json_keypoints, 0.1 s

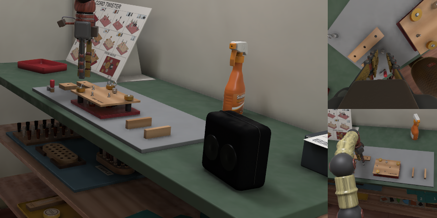R 585 272 91, -1 -2 -100, -48 -88 2, 27. Base. Camera 68 -1362 435, 44 86 -26, 89 -44 7
{"arm": {"points": [586.8, 274.4, 211.2, 596.9, 293.0, 90.8, 574.0, 251.5, 91.7]}, "base": [0.0, 0.0, 0.000]}

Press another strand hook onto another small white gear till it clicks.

{"arm": {"points": [584.8, 272.9, 200.2, 595.6, 292.6, 80.0, 572.7, 251.1, 80.5]}, "base": [0.2, 0.0, 0.000]}
